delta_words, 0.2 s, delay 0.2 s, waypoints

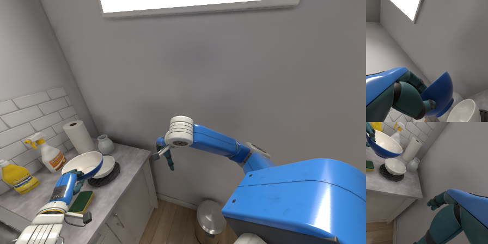R -75 402 363, 0 100 0, -55 0 84, 96, tips 15 -12 123, 21 106 124, 4 106 125. L -415 460 303, -26 68 68, 25 73 -63, 0, tips 16 -39 123, 20 -54 124, 6 -54 124. Base. Head -33 31. Camera 686, 0 52 85, 100 0 0

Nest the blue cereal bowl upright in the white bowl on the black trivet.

R right 0 L left 25 down 16 away 64 cw 1t505466481i499521489m499512493 B500499500 E501500
